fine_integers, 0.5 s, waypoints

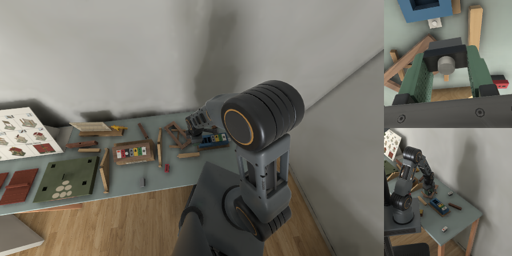R 274 293 125, -1 -1 -100, -84 -55 1, 43. Base. Head 24 61. Camera 1 193 775, 45 20 -87, 40 -92 0
27421,29329,12488,27543,-14905,-69,4264,0,0,0,4113,10585

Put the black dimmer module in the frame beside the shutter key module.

33772,23479,10002,27459,-15082,-27,3277,11,0,2,4108,10583
